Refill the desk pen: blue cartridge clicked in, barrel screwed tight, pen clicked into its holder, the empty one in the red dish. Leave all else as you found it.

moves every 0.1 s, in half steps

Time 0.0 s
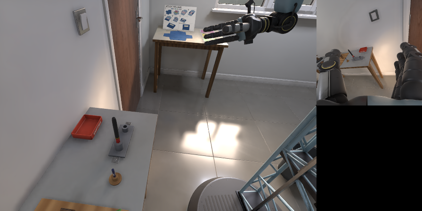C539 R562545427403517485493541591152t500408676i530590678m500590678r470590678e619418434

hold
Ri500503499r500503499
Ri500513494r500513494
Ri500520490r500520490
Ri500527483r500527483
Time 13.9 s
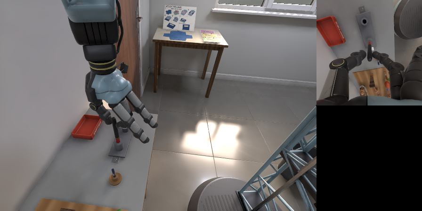C539 R469589341500600500592500461014t500481676i530622660m500518679r470622660e505442263

Rt500506500m500499500
R500500500t500502499m500497499
Rt500506497i500501499m500488495r500501499
Rt500511495i500497502m500479491r500497502
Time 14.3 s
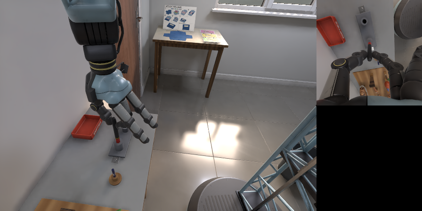C539 R469590340500600500592500461009t500483676i530621660m500516678r470621660e505442263

Rt500515493i500494505m500475488r500494505
Ri500493506r500493506
R500500500498496500500t500515493i500494504m500476489r500494504
R500498500500478500500i500495503r500495503
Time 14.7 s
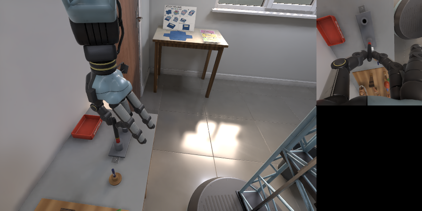C539 R469590340500600500593500463008t500484676i530611668m500515678r470611668e505442263

R500498500500454500500i500495503r500495503
R500498500500432500500i500493504r500493504e499498504
R500498500500420500500i500493504r500493504
R500498500500416500500i500493504r500493504e500500500
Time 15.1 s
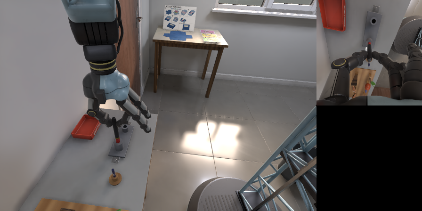C539 R469590340501600500599499511008t500484676i530603672m500515678r470603672e505441264

R500498500500414502500i500494503r500494503
R500498502500414502500e500500500
R500498502500414500500
R500498500500416500500i500497501r500497501
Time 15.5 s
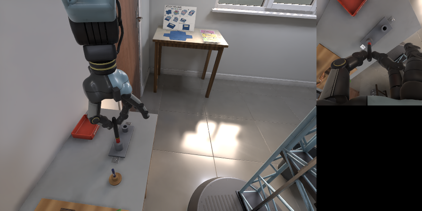C539 R469590340501600500575499566008t500484676i530598675m500515678r470598675e505441264

R500498500500416500500e500494502
R500498502500414502500i500497501r500497501
R500498502500414502500e500500500
R500498502500414500500
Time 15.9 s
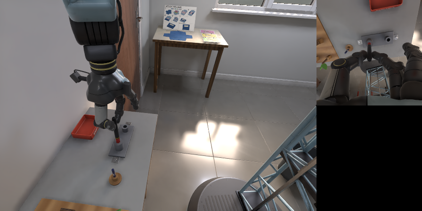C539 R469590340500600500524500597008t500484676i530595676m500515678r470595676e505440265

R500498502500414500500
R498498502500414500500e499492506
R500498502500416500500
R500498500500414500500e500494502
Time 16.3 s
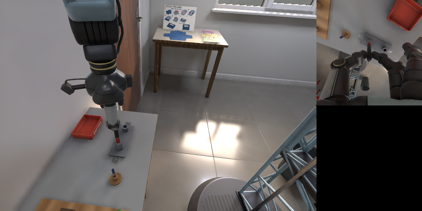C539 R469590340500600500465500594008t500483676i530595676m500515678r470595676e505439266

R500498500500414502500
R500498502500414502500e495476523
R500498502500416500500e488448558
R498498502500414500500e485424593
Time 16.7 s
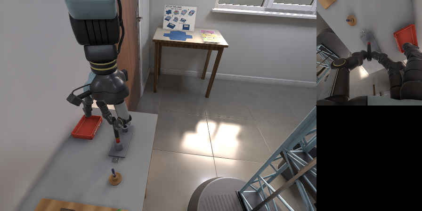C539 R469590340500600500418500557008t500483676i530595676m500515678r470595676e503434272

R498496502500410500500e487416615
R498496502500406500500e492436596
R496496503500406500500
R498496500502406500500
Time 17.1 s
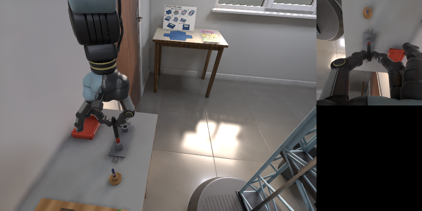C539 R469590340500600500400500494008t500483676i530595676m500514678r470595676e501421290

R498496502502406502500e500478542
R498496502500406502500
R498496502500404500500
R498496502500402500500e501480546
